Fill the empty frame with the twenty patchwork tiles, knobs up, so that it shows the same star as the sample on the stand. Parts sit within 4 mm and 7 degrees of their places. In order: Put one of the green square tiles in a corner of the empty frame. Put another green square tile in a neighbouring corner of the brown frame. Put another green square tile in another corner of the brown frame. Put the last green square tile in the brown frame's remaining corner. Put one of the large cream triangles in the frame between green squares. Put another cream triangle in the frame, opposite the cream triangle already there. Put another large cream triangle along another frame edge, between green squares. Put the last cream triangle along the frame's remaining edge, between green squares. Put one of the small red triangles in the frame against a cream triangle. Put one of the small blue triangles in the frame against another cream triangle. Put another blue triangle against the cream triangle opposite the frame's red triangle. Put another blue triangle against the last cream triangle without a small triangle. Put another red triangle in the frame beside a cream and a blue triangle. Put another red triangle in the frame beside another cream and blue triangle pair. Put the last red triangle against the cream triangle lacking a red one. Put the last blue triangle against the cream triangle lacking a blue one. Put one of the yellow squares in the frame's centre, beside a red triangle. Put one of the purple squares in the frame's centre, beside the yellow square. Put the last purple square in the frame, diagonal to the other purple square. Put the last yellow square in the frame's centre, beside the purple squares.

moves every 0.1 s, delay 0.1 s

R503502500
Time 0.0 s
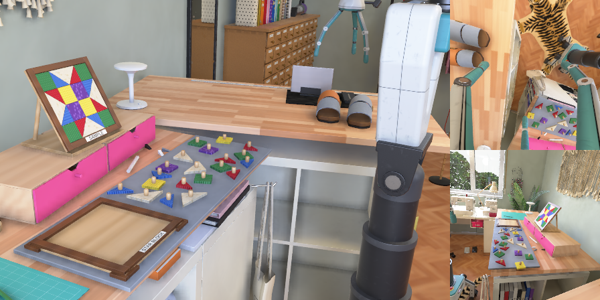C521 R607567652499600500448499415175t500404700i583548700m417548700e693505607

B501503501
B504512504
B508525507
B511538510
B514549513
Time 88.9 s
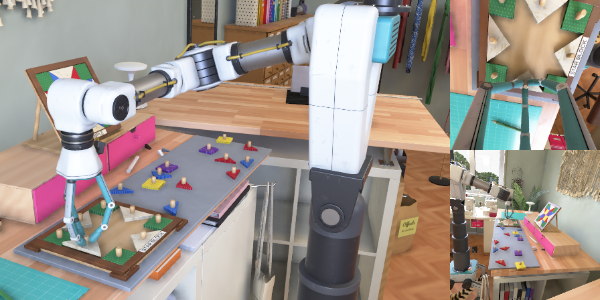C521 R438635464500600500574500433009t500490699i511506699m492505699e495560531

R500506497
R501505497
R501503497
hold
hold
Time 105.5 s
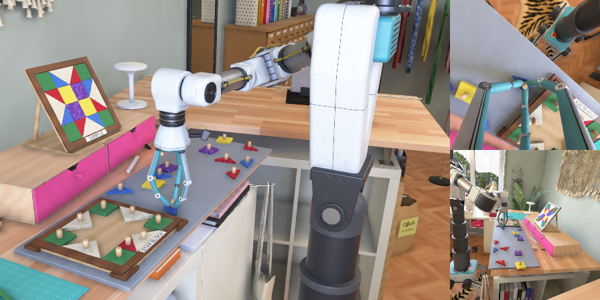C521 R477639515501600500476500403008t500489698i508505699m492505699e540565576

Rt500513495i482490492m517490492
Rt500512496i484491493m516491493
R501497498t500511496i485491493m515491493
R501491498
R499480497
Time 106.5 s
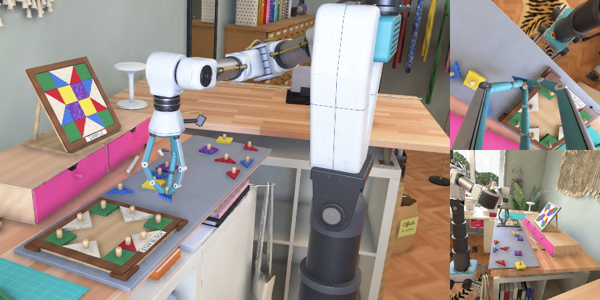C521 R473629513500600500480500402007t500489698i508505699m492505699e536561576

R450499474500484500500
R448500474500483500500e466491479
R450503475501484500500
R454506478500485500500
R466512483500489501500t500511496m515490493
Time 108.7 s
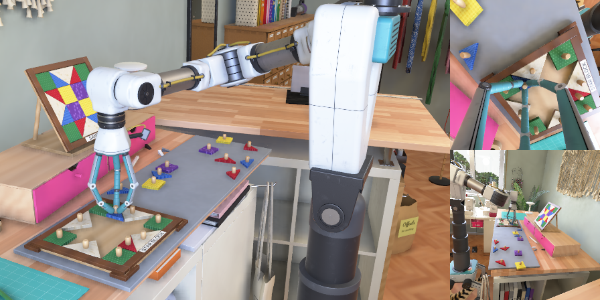C521 R445637500500600500510500401007t500489698i508505699m492505699e513562558

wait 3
Rt500509497i488492495m512492495
Rt500503499i496497498m504497498
Rt500499500i501500500m499500500
R500502499t500499500i501501500m499500500
Rt500498500i501501500m499501500
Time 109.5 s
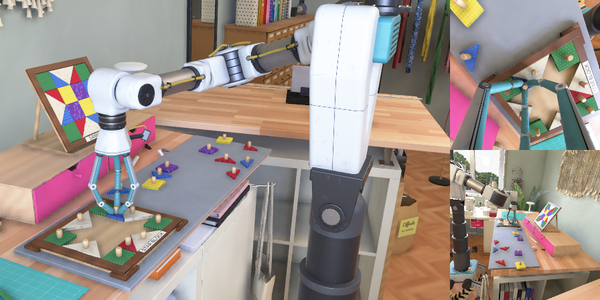C521 R445638501500600500510500401009t500488698i509505699m491505699e514563559

Rt500498500i502501500m498501500
Rt500494500i506504500m494504500
R501501498i508504500m494504500
Rt500496500i505503500
Rt500498501
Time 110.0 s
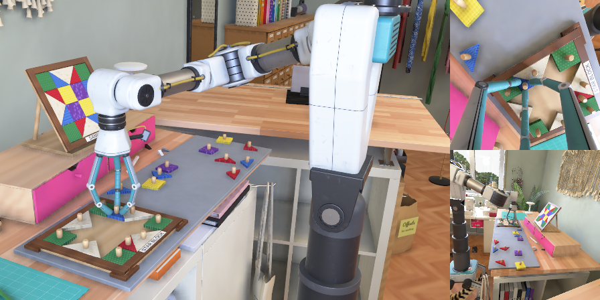C521 R445638502500600500510500401023t500482698i515509699m485509699e514563559

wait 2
R500500499
R500497499
R500492499
R501482500500501500500
R502474504
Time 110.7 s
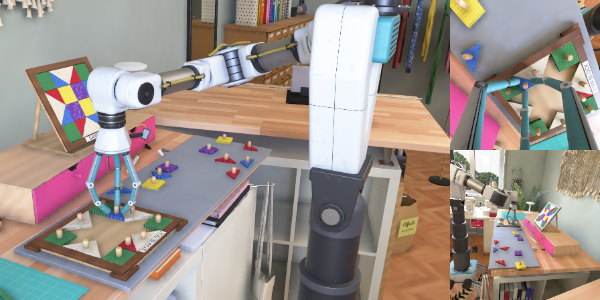C521 R445637502500600500510500401027t500480699i517510699m483510699e514562559

R505474515501504500500
R509480528501506500500
R514489543500509499500
R518495555500511499500
R519498562500513499500e547490539
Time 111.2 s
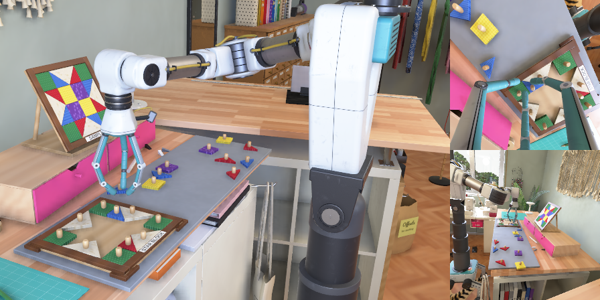C521 R448628512500600500503500400027t500480699i517510699m483510699e518558564

R520500565500513500500e548489537
R520500565501513500500
R520501565501513500500
R520500564501513500500
R520501564500513499500
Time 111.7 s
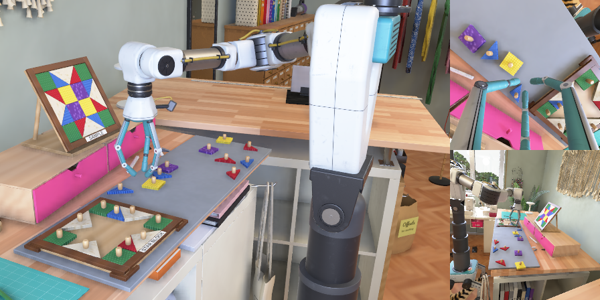C521 R456628538500600500485500401027t500480699i517510699m483510699e535555577

R519501561500513499500
R518503556500511499500
R513505542501509500500
R509507527
R504507512501503500500
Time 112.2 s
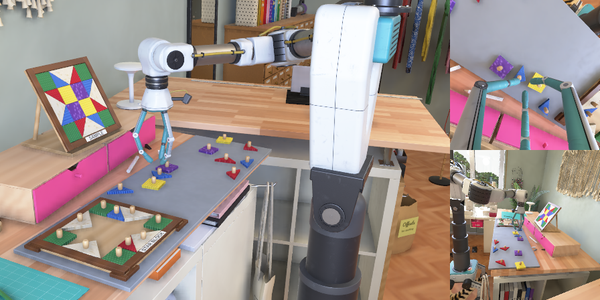C521 R462629560500600499470500405027t500480699i517510699m483510699e550552584

R502506504
hold
hold
hold
hold
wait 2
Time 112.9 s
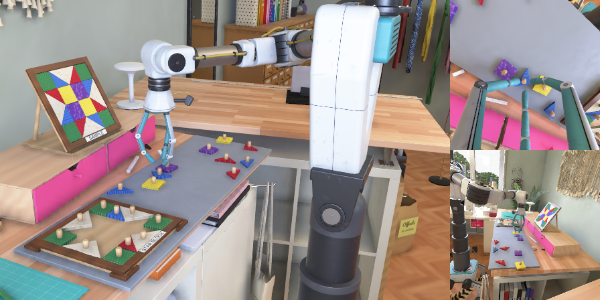C521 R463631563500600500468500405027t500480699i517510699m483510699e552553585

hold
R500500497
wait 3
R500506499
R499513500
R499519500e500503499
R499521499t500503500i499499500m501499500
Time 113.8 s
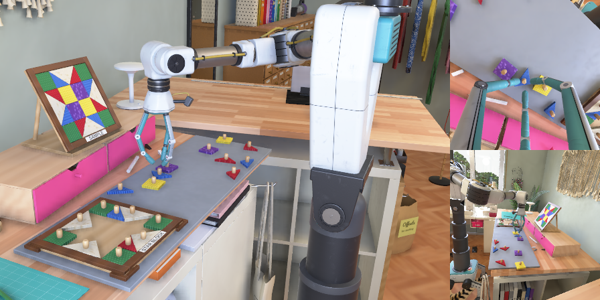C521 R463632563500600500468500405027t500480699i517510699m483510699e551553585

R500518498t500505500i494496500m503498500
R501514498t500505500i492495500
R501509498t500505500i497498500m503498500
Rt500504500i497499500m503498500
Rt500503500m503498500
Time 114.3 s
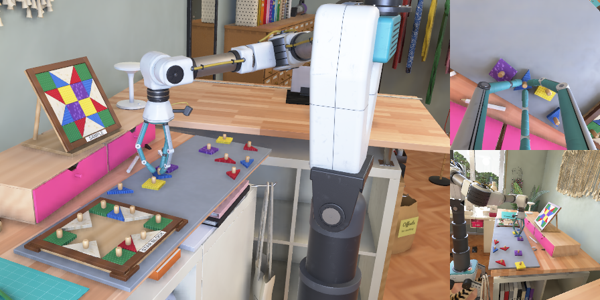C521 R462638563500600500468500405015t500486699i510506699m487508699e551555584

Rm503498500
Rt500507497i492495497m508495497
Rt500514494i483490492m517490492
Rt500516494i480488491m519489491
Rt500514495i482489492
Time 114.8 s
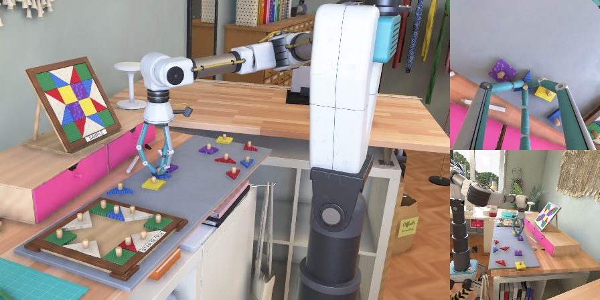C521 R462639563500600500468500405008t500491698i508505699m490506698e551555584

Rt500514495i481489492m519489492
R501496498
R500491498i482489492m518489492
R500480497
R498472493500499500500
R493471481500495500500t500513495i483490492m517490492
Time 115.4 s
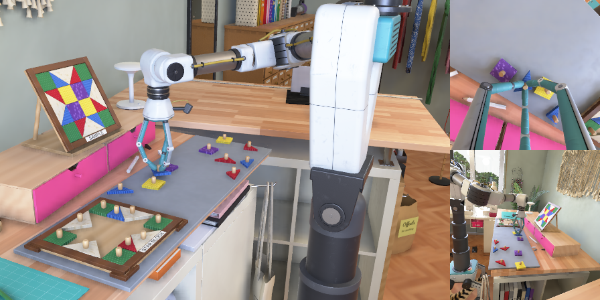C521 R462635563500600500468500405007t500491698i508505698m490506698e551554584

R488477467500491500500
R482487452500487499500
R477494442500484499500
R475498435500482499500
R474500432500482500500e459504478
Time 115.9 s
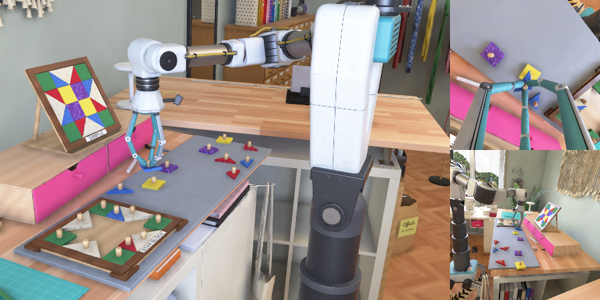C521 R456628548500600500482500402007t500491698i508505698m490506698e543553582

R474500431500481500500i482490491m518490492e459503476
R474501432500481501500e459502474
R474501432500481501500
R474501432500482501500
R474501431500482500500t500514495i481490491m519489491
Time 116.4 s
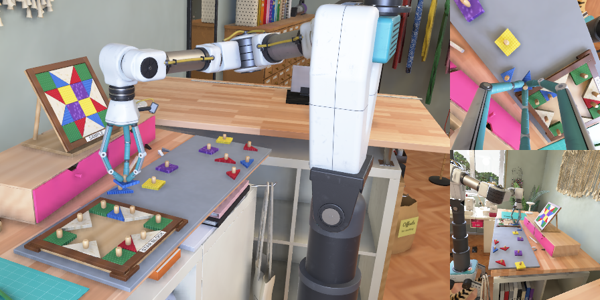C521 R445628522500600500508500400007t500491698i508505698m490506698e524555570

R474500431500481500500
R474500431500481500500
R475501432500481501500
R476503436500482501500
R478506442500484501500e475497465
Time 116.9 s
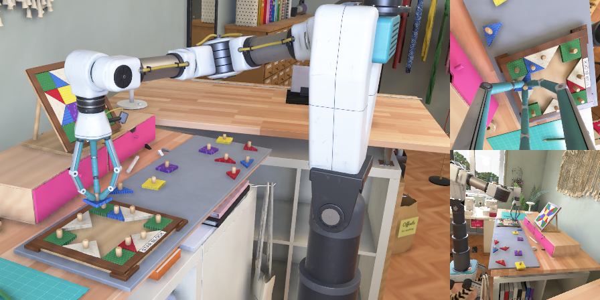C521 R435628496500600500533500406007t500491698i508505698m490506698e506556553

R484511455500488500500
R490516470500492500500
R495517484
R498513493
R500508497
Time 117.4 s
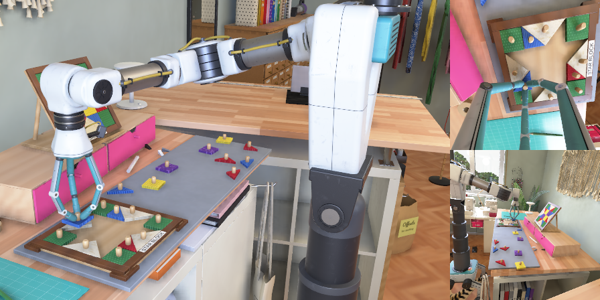C521 R429633482501600500546500411007t500491698i508505698m490506698e498557539

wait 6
R501501499
hold
hold
R501503499500499500500
R502505499500498500500
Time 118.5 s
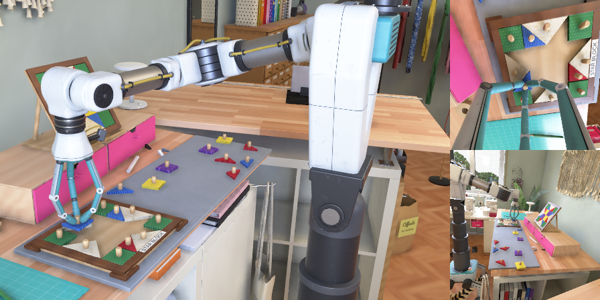C521 R429634482500600500546500411007t500491698i508505698m490506698e498558539

R502508499500497500500t500513495m520490491
R501509499
R499509498
R498508498
R496506498
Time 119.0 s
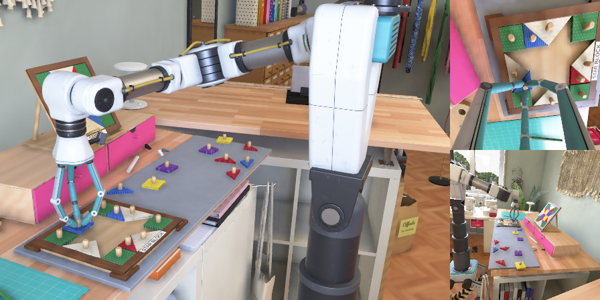C521 R429636482500600500549500413007t500491698i508505698m490506698e498559539

R496505499
hold
hold
hold
Ri479489491m521489491
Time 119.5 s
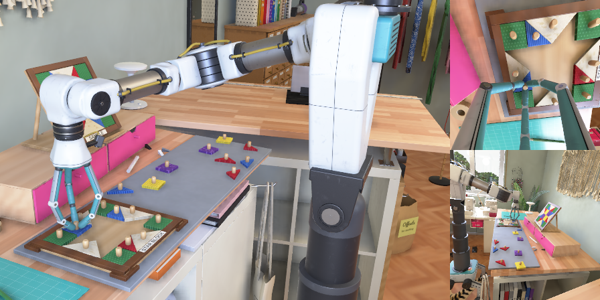C521 R428638482500600500549500413007t500491698i508505698m491506698e498560538

Rt500510497i484492494m516492494
Rt500503499i495497498m505497498
Rt500499500i501500500m499500500
Rt500499500i501501500m499501500
Rt500498500i501501500m499501500
Rt500498500i501501500m498501500
Rt500494500i505503500m495502500
Rt500493500i506503500
Rt500494501
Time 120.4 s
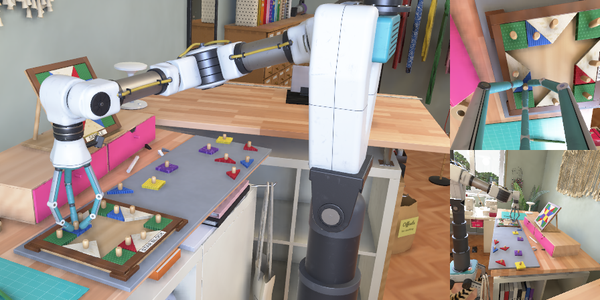C521 R428638482500600500549500413016t500487698i511507699m486508699e498560538

Ri503501501m499501501
hold
R500500498
R499500497
R499497497
R500492498m499500500
R501483500
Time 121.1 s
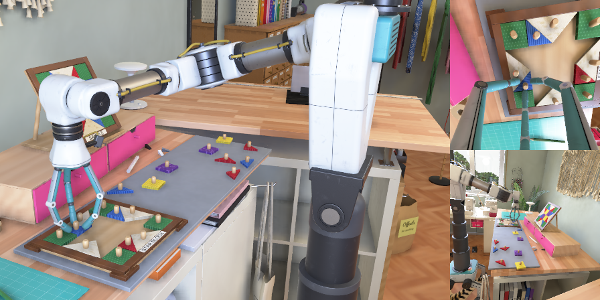C521 R427638482500600500549500413026t500481699i517510700m483510700e497560537

R502475504
R505475516500501500500t500499500
R509480531
R513489547500502500500
R516495559
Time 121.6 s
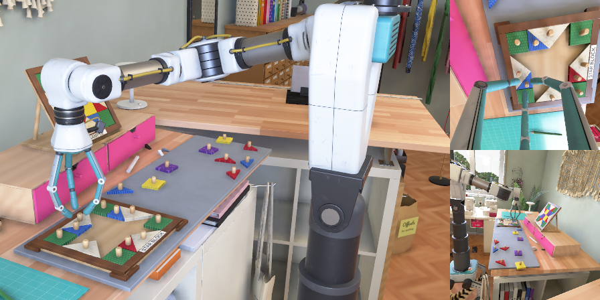C521 R428629486500600500548500412027t500480699i517510700m482510700e499556542

R518499566501502499500
R518500569501502499500e539492550
R518500569
R518500569500502500500
R517501565500502500500
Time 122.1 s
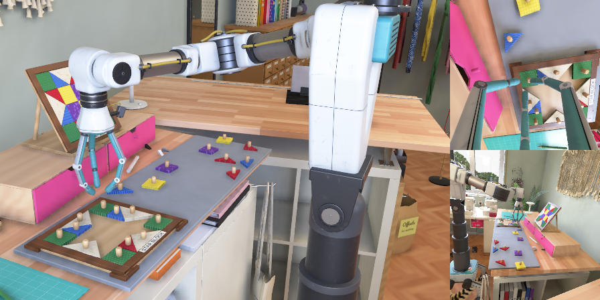C521 R435628512500600500546500411028t500480699i517510700m482510700e511554559

R516503560
R512505544
R508508529501501499500
R504507514
R502506505
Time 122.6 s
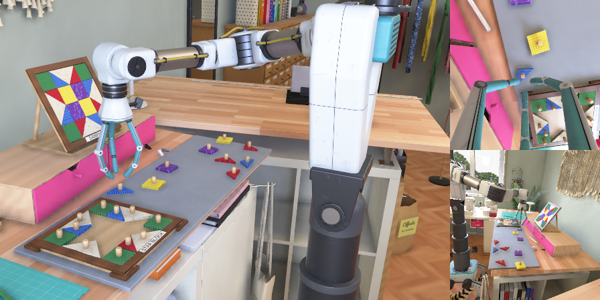C521 R440629534500600499544500410028t500480699i517510700m482510700e523553571

hold
hold
R501501498500500500500
hold
R501501498
hold
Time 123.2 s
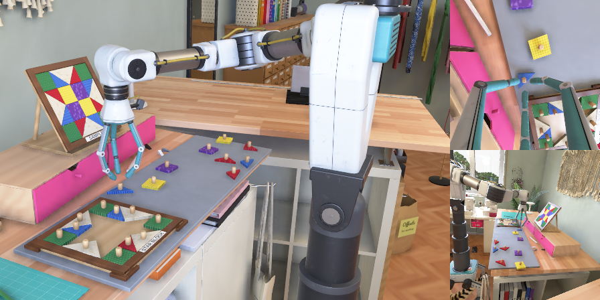C521 R441631536500600500544500410028t500480699i517510700m482510700e524553571

R500502498
R500507499
R499513500
R499518501
R499521500t500502500i497498500m503499500
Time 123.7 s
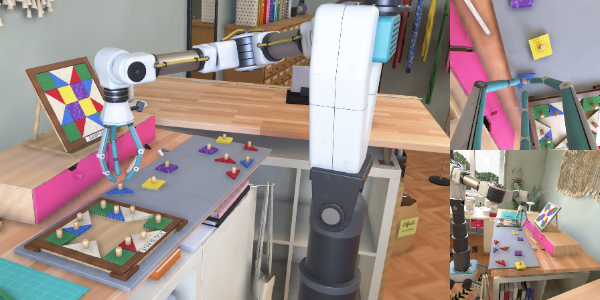C521 R440633536500600500544500410028t500480699i517510700m482510700e524554571

R500519499t500508500i495497500m505497500
R501515498t500504500i495497500
Rt500504500i495497500m505497500
R501504498i497498499m503498499
R501502498t500509498i490494496m511494496
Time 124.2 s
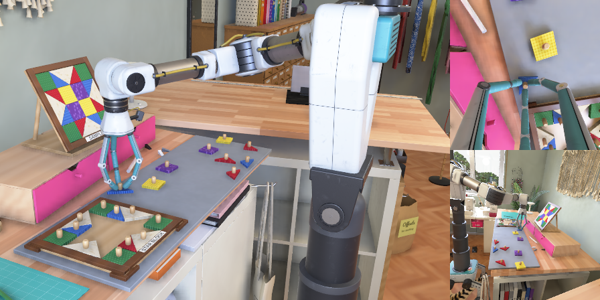C521 R440639536500600500544500410014t500486699i511506700m489506700e524557570

Rt500503500i499499500m502499500
Rt500506498i492495497m508495497
Rt500513495i482490493m517490493
Rt500515493i479488490m520488490
Rt500513495i482489492m518489492
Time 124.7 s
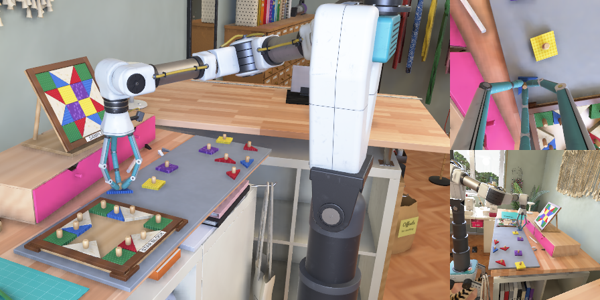C521 R440639536500600500544500410007t500489699i508505699m491505699e524557570

R501500498t500511496i484490493m516490493
R501496498t500513495i481488491m519489491
R501491498t500514495
R501480497e502487506
R501471495500502500500i480488491m520488491
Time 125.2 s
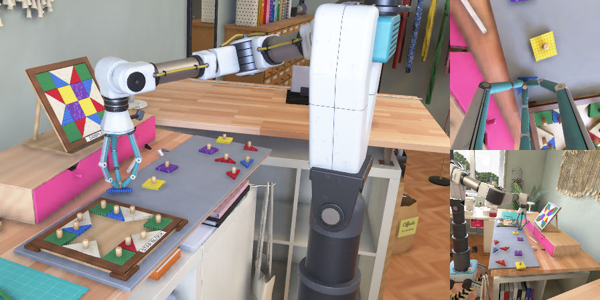C521 R440637536500600500544500410007t500489698i508505699m492505698e524557570

R502471487500507500500
R503477477500512500500
R503487466500517500500
R504494459501521499500
R505499455500524499500
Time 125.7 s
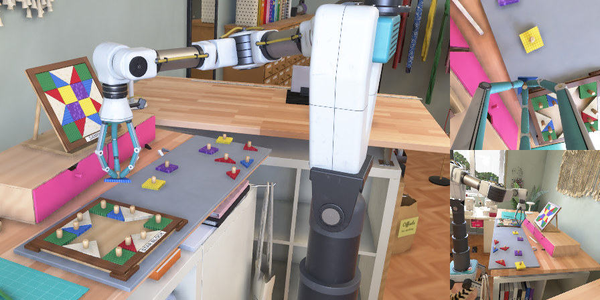C521 R441628530500600500531500405007t500489698i508505699m492505698e523553570

R506500452500526499500
R506501452500526500500
R506500452500526500500
R505501452500526500500
R506501452500526499500
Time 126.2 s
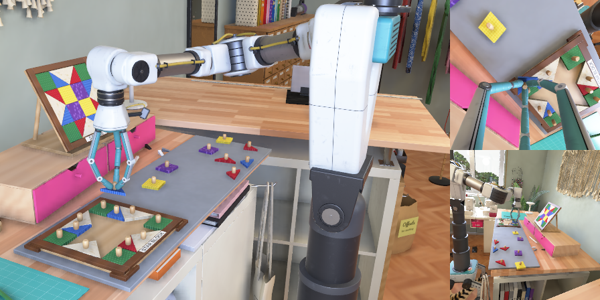C521 R442628512500600500497500400007t500489698i508505699m492505698e517557564

R505501452500526500500
R505500452500526500500e490506487
R506501453500527500500
R506501452500526500500
R506501452500526500500
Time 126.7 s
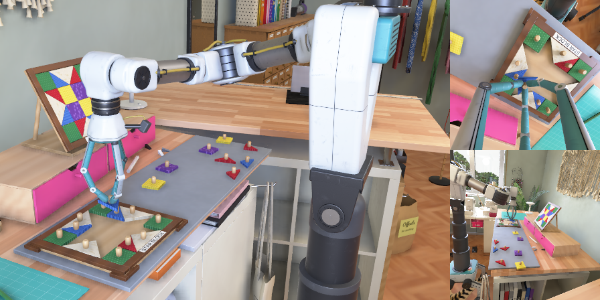C521 R444628493500600500462500408007t500489698i508505699m492505698e510560555

R506501452500526500500
R506501452500526500500
R505501453500526500500
R505503455500525500500
R505506459500523500500
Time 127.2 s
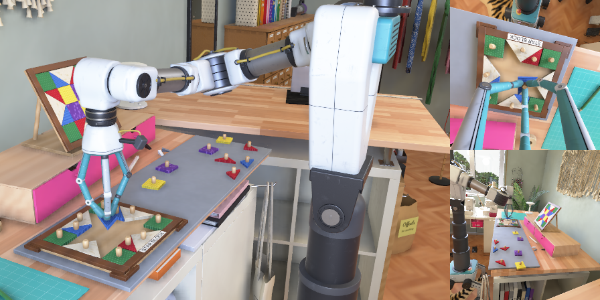C521 R446628475500600500432500427007t500489698i508505699m492505698e503565544

R504512469500517500500
R503517479500511500500t500513496i481488491m519489491
R502517488500506500500
R501514494
R500509497
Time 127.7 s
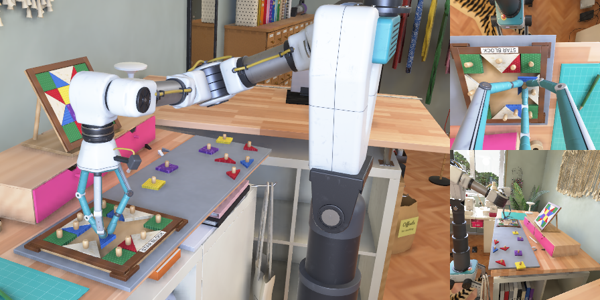C521 R447632465500600500419500441007t500489699i508504699m492505698e501570535

Rt500513495i482489491m518490492
hold
hold
hold
R502504497500498500500i481488491m519489491
R502508496500496500500
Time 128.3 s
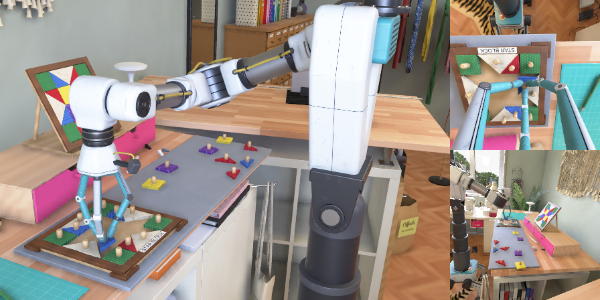C521 R447634465500600500419500442007t500489698i508504698m492505698e501571535

R502510496
R501511497
R500509497
R500508496500499500500
R500506495
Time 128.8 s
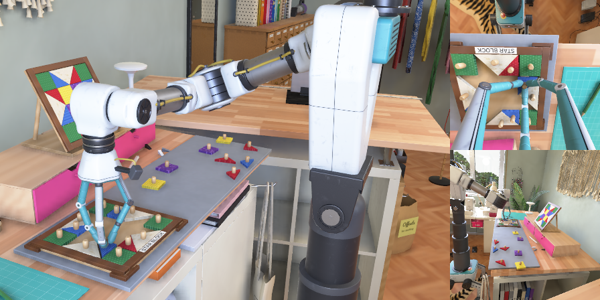C521 R447637465500600500421500439007t500489698i508504698m492504698e501572534

R500505494
Rt500515495i481488491m520489491
Ri480487490m521489490
Rt500516494
hold
hold
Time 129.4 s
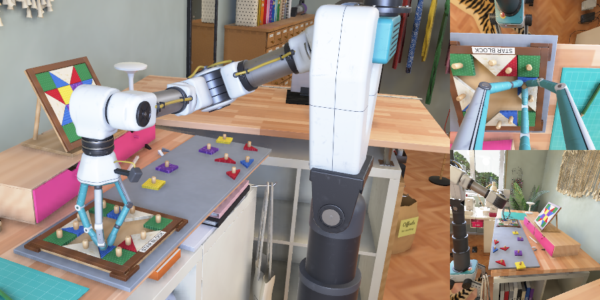C521 R447638464500600500421499438007t500489698i507504698m492504698e501573533

R500500498i479487490m522488490
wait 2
R501501499
R501501499
Rt500511496i485490493m515492493
R500503498t500503499i496497498m504497498
R500504498t500499500i501500500m499500500
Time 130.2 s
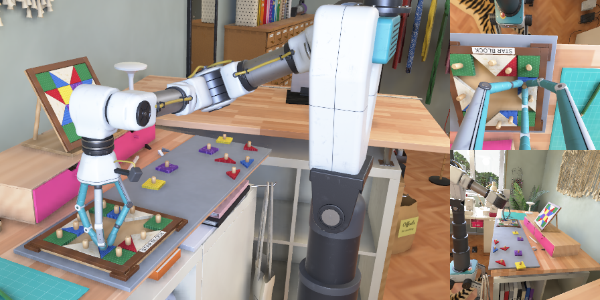C521 R447638463500600499421500438007t500488698i508504698m492504698e501573533

Rt500499500i501501500m499501500
Rt500499500i501501500m499501500
Rt500498500i502501500m498501500
Rt500494500i506504500m495503500
Rt500492501i506504501m494504501
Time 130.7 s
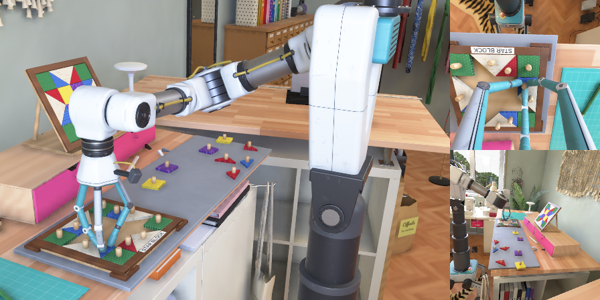C521 R447638463500600499421500438013t500485699i510505699m489506698e501573533

Rt500493501i505503501
Rt500494501i503502501
Ri503502501
R501502499t500500501m499501500
R501501500t500504500i503502501
R501497500i503502501m498501501
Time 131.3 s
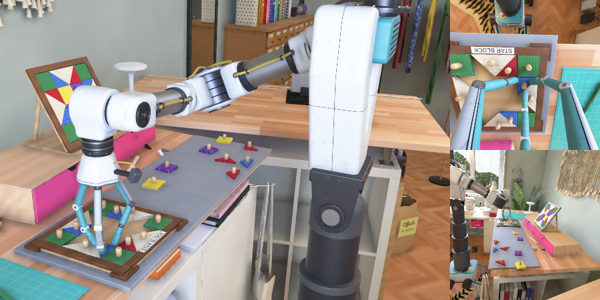C521 R447638463500600499421500438028t500476700i516509699m484509699e501573533

R501492500i503502501
R501481501i502501500
R504473504501499500500i499499500m501500500
R511473515501497500500
R520480528501495499500
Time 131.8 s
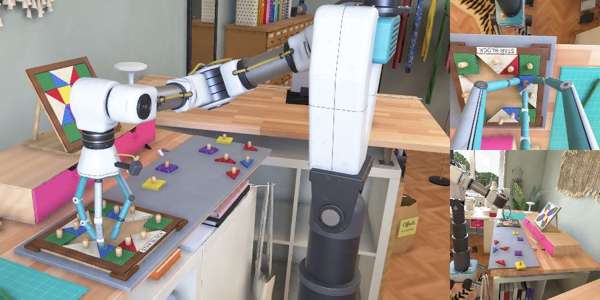C521 R447633464500600499421499438029t500480700i519511700m482510700e501571534

R529489542500492499500
R536495552500490499500
R539499558500489500500
R541500560500489500500
R541501560501489499500
